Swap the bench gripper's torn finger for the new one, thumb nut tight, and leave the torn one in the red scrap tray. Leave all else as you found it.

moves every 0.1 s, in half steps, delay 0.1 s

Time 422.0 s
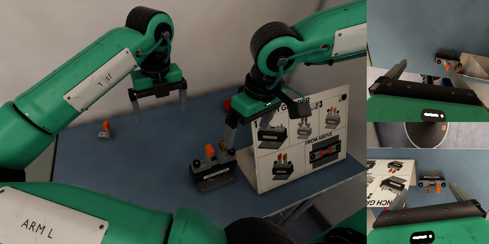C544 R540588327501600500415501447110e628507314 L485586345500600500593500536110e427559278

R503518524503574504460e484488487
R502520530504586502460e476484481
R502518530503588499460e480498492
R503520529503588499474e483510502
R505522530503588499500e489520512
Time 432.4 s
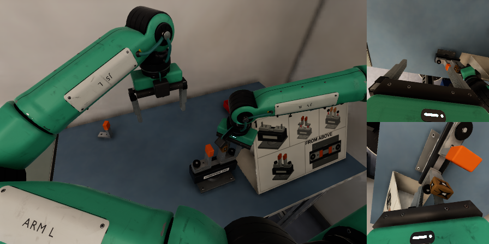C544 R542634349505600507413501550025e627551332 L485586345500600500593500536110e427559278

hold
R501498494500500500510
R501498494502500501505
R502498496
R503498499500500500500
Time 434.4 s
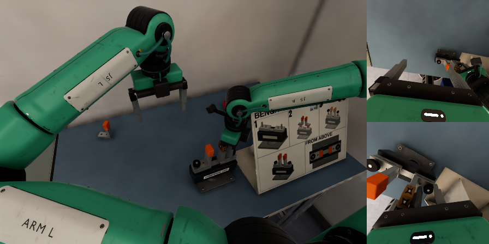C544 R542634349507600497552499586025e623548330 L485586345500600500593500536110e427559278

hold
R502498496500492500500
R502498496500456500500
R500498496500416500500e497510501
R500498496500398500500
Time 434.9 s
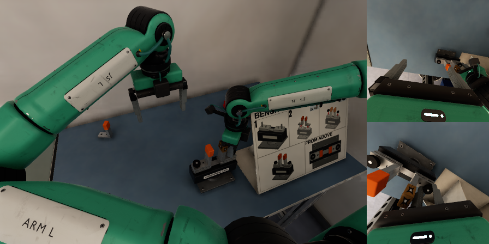C544 R542634349508600499530499595025e623548330 L485586345500600500593500536110e427559278

R501498494500394500500
R501498494500394500500
R501498494500394500500
R503498495500394500500
R503498495500402500510e510504503
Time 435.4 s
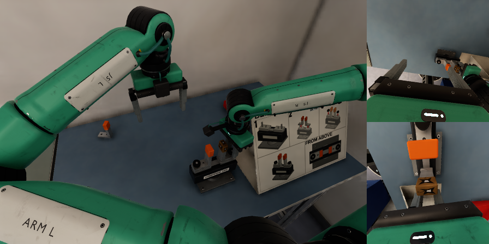C544 R542634349506600506437500577025e626551332 L485586345500600500593500536110e427559278

R503498495500438500505
R502498496
hold
R501498498500508500500
R501498498500544500500
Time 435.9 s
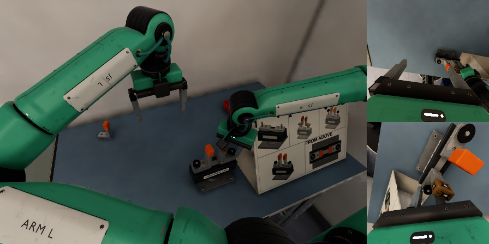C544 R542634348504600507413500549030e627551332 L485586345500600500593500536110e427559278

R503498499500584500500
R503498499500602500500
R501498498500604500500
R501498498500604500500
R501498498502604501500
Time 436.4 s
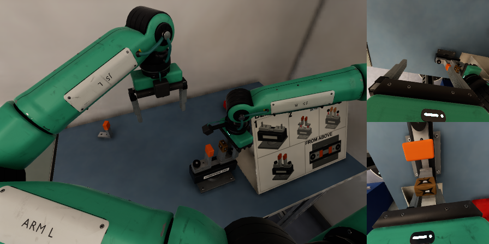C544 R542634349508600502477500597030e624549331 L485586345500600500593500536110e427559278

R503498499502606501500
R504498497500598500500e493492496
R504498497500560500500
R501496498502520501500
hold
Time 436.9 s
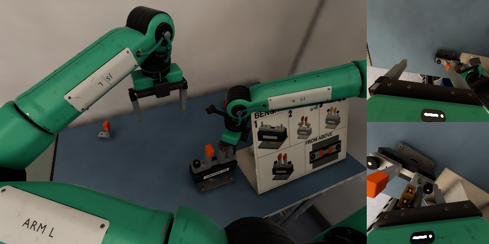C544 R542634349507600497551499586030e623547330 L485586345500600500593500536110e427559278

R501498498500500500470
hold
hold
hold
R502498496500492500500
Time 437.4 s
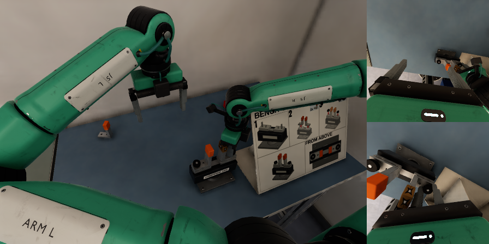C544 R542634349507600497552499586024e623547330 L485586345500600500593500536110e427559278

R500498496500456500500
R500498496500416500500
R500498496500398500500
R501498494500394500500
R501498494500394500500
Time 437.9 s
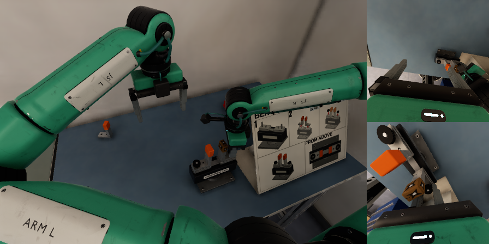C544 R542634349508600502482499598024e624550331 L485586345500600500593500536110e427559278

R503498495500394500500e507508504
R503498495500394500500
R503498495500402500510
R503498495500438500506
R502498496
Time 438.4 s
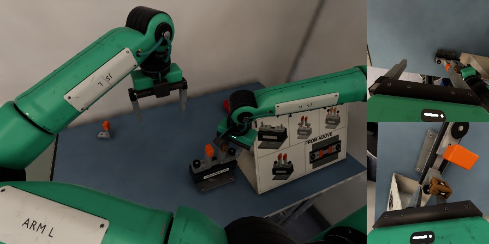C544 R542634348504600507414500550031e628551332 L485586345500600500593500536110e427559278

R501498498500496500500
R501498498500506500500
R501498498500544500500
R501498498500584500500
R501498498500602500500
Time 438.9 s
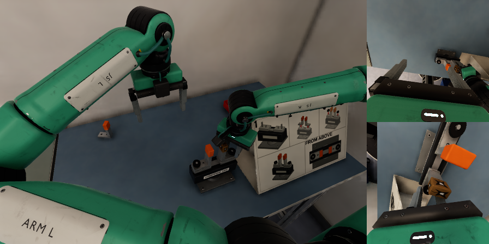C544 R542634348506600506433500574030e626551332 L485586345500600500593500536110e427559278

R501498498500606500500e480492494
R503498499500606500500
R503498499502606501500
R503498499502604501500
R503498499500596500500
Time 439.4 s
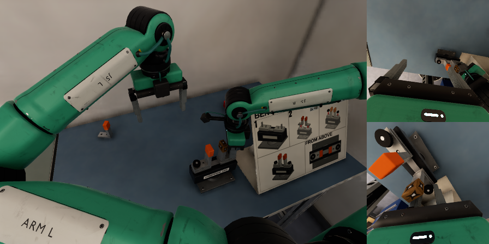C544 R542634349508600499527499596030e624548331 L485586345500600500593500536110e427559278

R502498496500560500500
R502498496500522500500
hold
R501498498500500500470
hold
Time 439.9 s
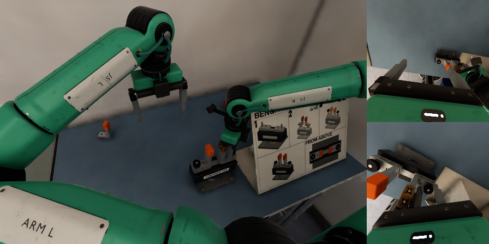C544 R542634349507600497552499586029e623548330 L485586345500600500593500536110e427559278

hold
hold
R502498496500492500500
R502498496500454500500
R500498496500416500500e496508500
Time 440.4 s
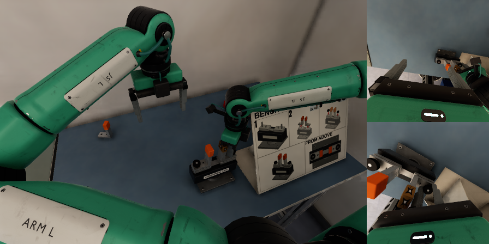C544 R542634349508600498539499592024e623548331 L485586345500600500593500536110e427559278

R500498496500398500500
R501498494500394500500
R501496494500394500500
R503496495500394500500
R503496495500394500500
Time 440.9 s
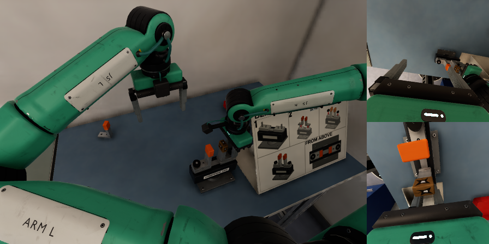C544 R542634349507600505445500583024e626550331 L485586345500600500593500536110e427559278

R503496495500402500500
R503496495500438500500
hold
R501498494500496500500
hold
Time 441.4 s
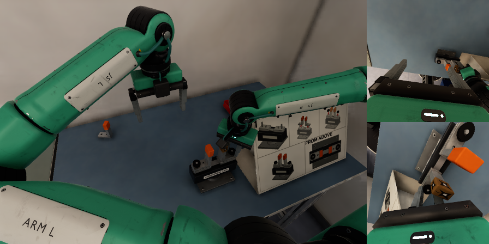C544 R542634349504600508413500549024e628552332 L485586345500600500593500536110e427559278

R501498494500500500510
R501498494500500500506
R502496496
hold
R503498499500508500500
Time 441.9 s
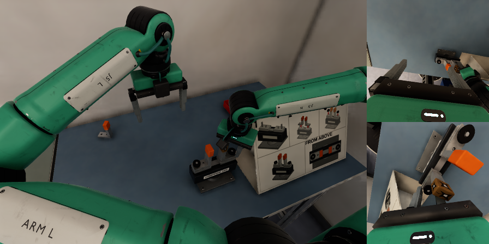C544 R542634348504600508413500549030e628552332 L485586345500600500593500536110e427559278

R503500499500544500500e484494496
R501500498500584500500
R501496498500602500500
R501498498500604500500
R503498499500604500500
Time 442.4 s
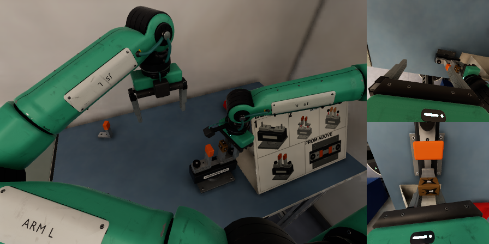C544 R542634348508600503467500595030e624550331 L485586345500600500593500536110e427559278

R503498499501604503500
R503498499501606503500
R501498498500598500500e491490495
R501498498500560500500
R501496498500520500500
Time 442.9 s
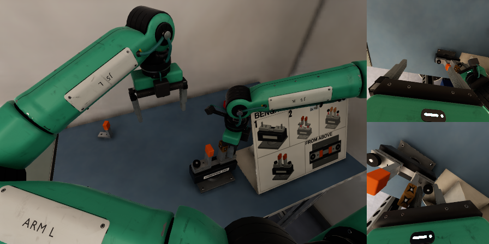C544 R542634349507600497550499586030e623547330 L485586345500600500593500536110e427559278

hold
R502498496500500500470
hold
hold
hold
R502498496500492500500
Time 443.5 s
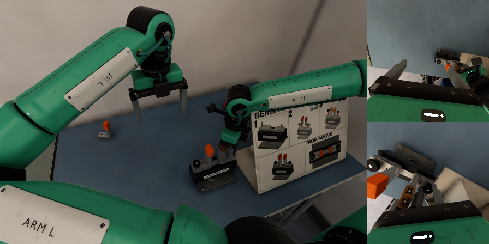C544 R542634349507600497552499586024e623547330 L485586345500600500593500536110e427559278

R502498496500456500500
R500498496500416500500
R500498496500398500500
R501498494500394500500
R503498495500394500500
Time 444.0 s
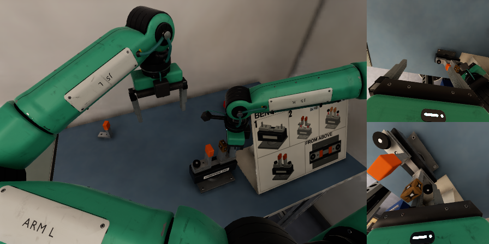C544 R542634349508600501492500600024e624550331 L485586345500600500593500536110e427559278

R503498495500394500500
R503498495500394500500
R503498495500402500510e510506503
R503498495500438500506
hold
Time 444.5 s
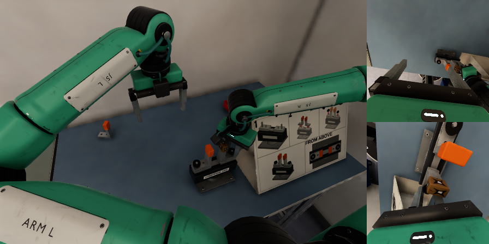C544 R542634348505600507415501552032e627551332 L485586345500600500593500536110e427559278

R501498498
R501498498500508500500
R501498498500544500500
R503498499502584501500
R501498498502602501500
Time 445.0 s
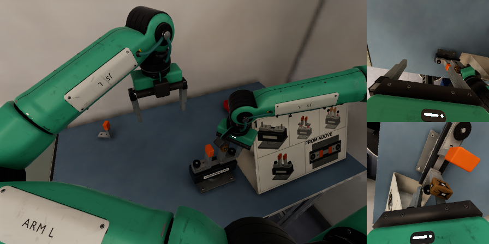C544 R542634348506600506426501568030e626551332 L485586345500600500593500536110e427559278

R501498498500604500500
R501498498500604500500
R503498499502604501500e487490495
R503498499502606501500
R501498498499598502500
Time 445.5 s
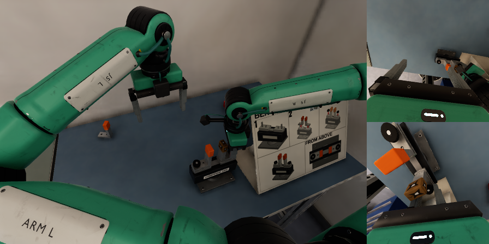C544 R542634349508600500517499599030e623548330 L485586345500600500593500536110e427559278

R501498498499560502500
R503498499500522500500
hold
R502498496500498500470
hold
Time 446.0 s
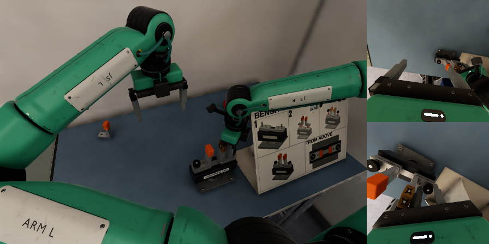C544 R542634349507600497552499586030e624548330 L485586345500600500593500536110e427559278

hold
hold
R502498496502494501500
R502498496500456500500
R500496496500416500500
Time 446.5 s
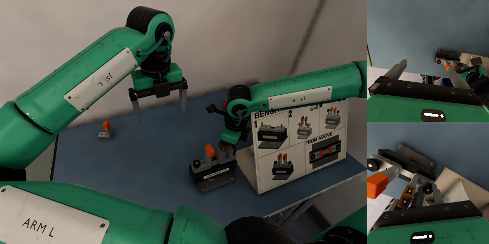C544 R542634349507600497546499589024e624548331 L485586345500600500593500536110e427559278

R500496496500398500500
R501496494500394500500
R503496495500394500500
R503496495500394500500e505506503
R503496495500394500500
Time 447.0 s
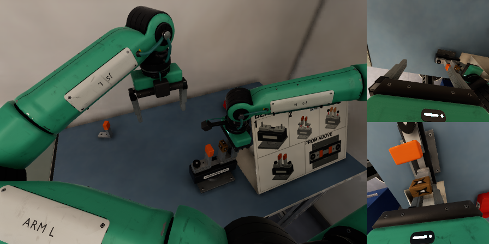C544 R542634349507600504454500589024e626551331 L485586345500600500593500536110e427559278

R503496495500402500510
R503496495500438500506
R502498496500478500500
hold
R501500498500508500500
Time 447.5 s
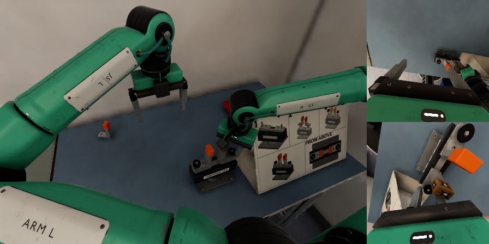C544 R542634348504600507413500549030e628552332 L485586345500600500593500536110e427559278

R501498498500544500500
R501498498500584500500
R501498498500602500500
R501496498500604500500e480490494
R503496499502604501500
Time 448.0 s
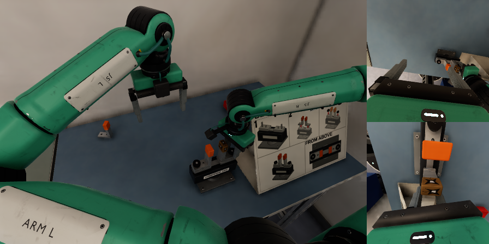C544 R542634348508600503458500591030e625550331 L485586345500600500593500536110e427559278

R503498499502604501500
R503498499499606502500
R503498499500598500500
R503498499500560500500
R502498496500520500500
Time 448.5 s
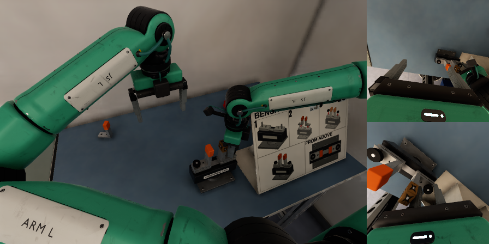C544 R542634349507600497548499588030e624548331 L485586345500600500593500536110e427559278

hold
R502498496502500501470
R501498498
hold
hold
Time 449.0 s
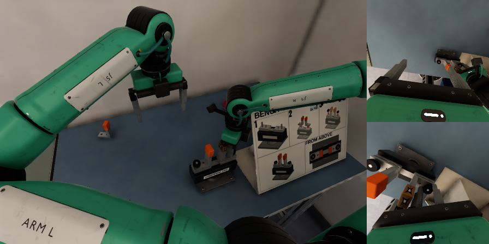C544 R542634349507600497552499586025e624548331 L485586345500600500593500536110e427559278

R500498496500492500500
R500498496500456500500
R500498496500416500500
R500498496500398500500
R500498496500394500500
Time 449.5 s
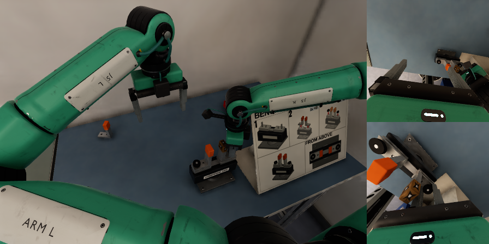C544 R542634349508600501502499600025e624550331 L485586345500600500593500536110e427559278

R501498494500392500500
R501498494500392500500e505508503
R501498494500394500500
R501498494500402500500
R501498494500438500500
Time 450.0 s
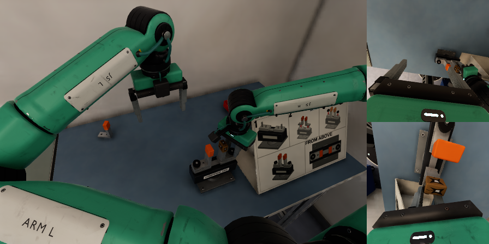C544 R542634349505600507418500558025e627552332 L485586345500600500593500536110e427559278

R501498494500476500500
hold
hold
R501498494500500500510
R501498494500500500505
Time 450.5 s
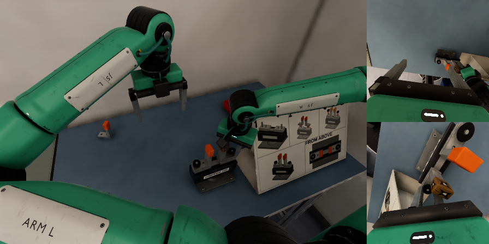C544 R542634348504600507413500549035e628552332 L485586345500600500593500536110e427559278

R502498496500508500500
R503498499500544500500
R502498501500582500500
R500498500500602500500
R501498498500606500500e480492494
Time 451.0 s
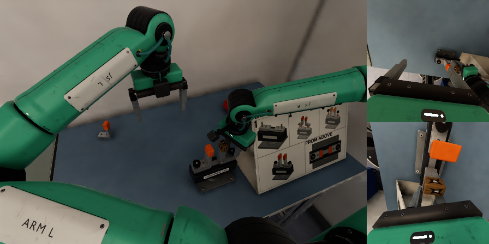C544 R542634349507600504449500586030e626551332 L485586345500600500593500536110e427559278

R502498496502604501500
R504498497502604501500
R503498499500604500500
R502498501500598500500
R501498498500560500500
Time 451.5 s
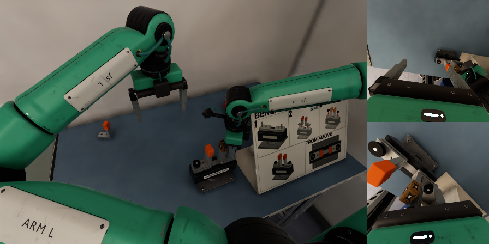C544 R542634349508600497543499590030e624549331 L485586345500600500593500536110e427559278

R502498496502520501500
hold
R503496499500500500470
hold
hold
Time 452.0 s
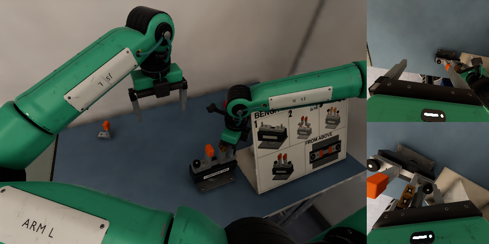C544 R542634349507600497552499586025e624548331 L485586345500600500593500536110e427559278

hold
R502498496500492500500
R500498496500456500500
R500498496500416500500
R500498496500398500500
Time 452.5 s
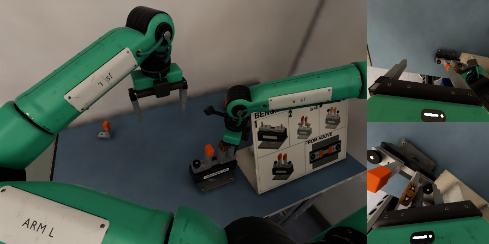C544 R542634349508600500521499598025e624549331 L485586345500600500593500536110e427559278

R500498496500394500500e502506501
R501498494500394500500
R501498494500394500500
R503498495500394500500
R503498495500402500510
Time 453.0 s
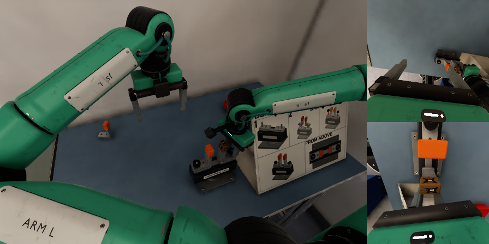C544 R542634349506600506429500570025e627551332 L485586345500600500593500536110e427559278

R501498494500440500505
R502498496500486500500
R501498498500542500500
R501498498500584500500
R501498498500602500500
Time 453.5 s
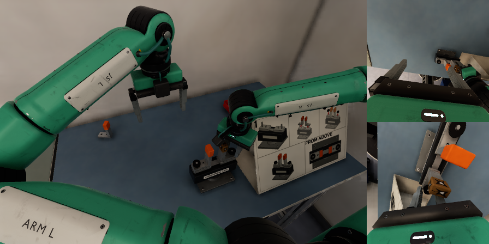C544 R542634348506600506433500574030e626551332 L485586345500600500593500536110e427559278

R501498498500606500500e480492494
R503498499499606502500
R503498499500604500500
R503498499500604500500
R501498498502598501500
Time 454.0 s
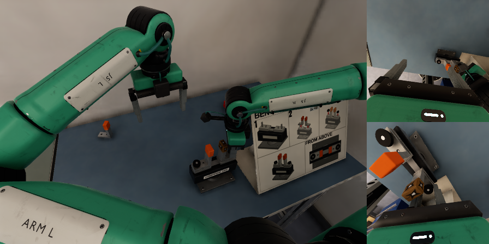C544 R542634349508600498526499596030e624549331 L485586345500600500593500536110e427559278

R503498499502560501500
R504498497500520500500
hold
R501498498500500500470
hold
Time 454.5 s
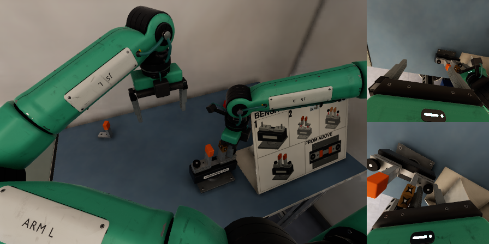C544 R542634349507600497551499586025e624549331 L485586345500600500593500536110e427559278

hold
hold
R500498496500492500500
R500498496500456500500
R500498496500416500500
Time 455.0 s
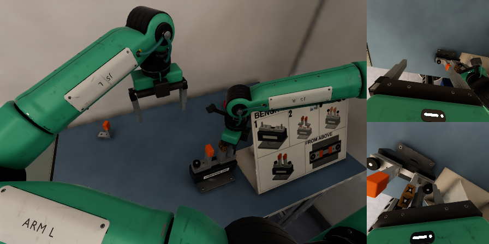C544 R542634349508600498539499592025e624549331 L485586345500600500593500536110e427559278

R500498496500398500500
R500498496500394500500e502506501
R501498494500394500500
R501498494500394500500
R501498494500392500500
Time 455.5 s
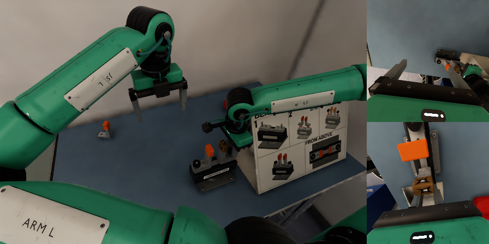C544 R542634349507600505445500584025e626551331 L485586345500600500593500536110e427559278

R501498494500400500510
R501498494500438500505
R502498496500478500500
hold
R503498499500508500500
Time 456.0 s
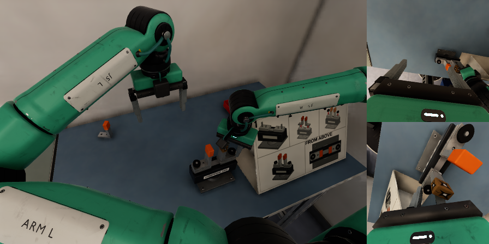C544 R542634348505600507413500549030e628552332 L485586345500600500593500536110e427559278

R501498498500544500500
R501498498500584500500
R502498496500602500500e485492494
R502498496500604500500
R501498498502604501500
